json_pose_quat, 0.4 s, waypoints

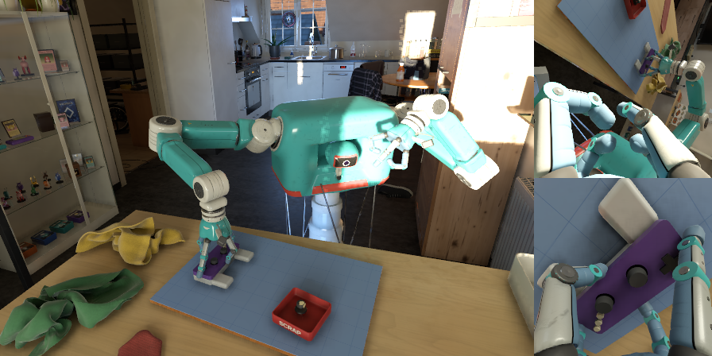R 371 -480 837, 1 -2 -100, -63 -78 1, 51, tips 0 -31 122, 83 0 119, 0 33 122, -81 0 119. L 359 -15 1048, 12 -76 -64, 76 -35 55, 6, tips 0 0 123, 20 0 91, 0 -20 91, -20 0 91. Camera 1123 -503 1408, -89 20 -42, 24 97 -4
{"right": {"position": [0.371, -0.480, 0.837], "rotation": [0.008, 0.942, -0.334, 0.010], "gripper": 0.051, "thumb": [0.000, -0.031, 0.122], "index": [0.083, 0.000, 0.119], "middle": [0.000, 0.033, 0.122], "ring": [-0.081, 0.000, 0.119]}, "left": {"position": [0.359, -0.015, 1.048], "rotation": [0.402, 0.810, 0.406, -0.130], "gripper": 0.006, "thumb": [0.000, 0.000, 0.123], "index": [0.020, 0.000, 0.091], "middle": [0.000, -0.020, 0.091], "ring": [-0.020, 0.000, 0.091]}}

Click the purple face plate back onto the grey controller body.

{"right": {"position": [0.371, -0.481, 0.820], "rotation": [0.010, 0.942, -0.334, 0.007], "gripper": 0.036, "thumb": [0.000, 0.002, 0.103], "index": [0.085, 0.000, 0.117], "middle": [0.000, -0.014, 0.092], "ring": [-0.077, 0.000, 0.121]}, "left": {"position": [0.360, -0.016, 1.047], "rotation": [0.401, 0.810, 0.406, -0.130], "thumb": [0.000, 0.000, 0.124]}}
